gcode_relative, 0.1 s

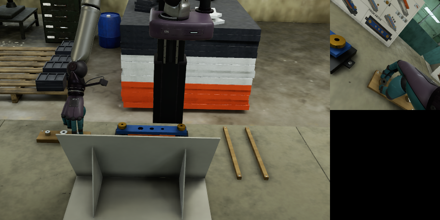R 533 -354 31, 0 0 -100, 100 0 0, 17, tips 15 30 124, 24 62 125, 6 62 125, -9 41 57, -21 40 52. Base. Camera 1648 -75 771, -87 3 -49, 1 100 4

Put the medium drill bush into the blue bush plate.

G91 G1 X-0.3 Y0.4 Z3.9 A0.0 B0.0 C0.0 S1.9
M100 (ring) -0.4 0.9 -1.1
M100 (little) -0.4 1.0 -1.0
